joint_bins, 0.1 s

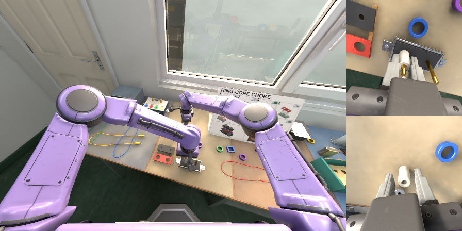R joints 99 7 53 57 96 79 -80, 612 -75 792, 0 -1 -100, -99 -14 0, 39. L joints 114 0 59 103 -52 -66 100, 371 -63 808, 0 0 -100, -13 -99 0, 21. Torso joints 675. Base. Head 0 47. Camera 130 0 1391, 68 0 -73, 0 -100 0

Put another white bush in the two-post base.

128 128 128 128 128 128 128 92 128 128 128 128 128 128 128 44 128 128 128 128 128 128
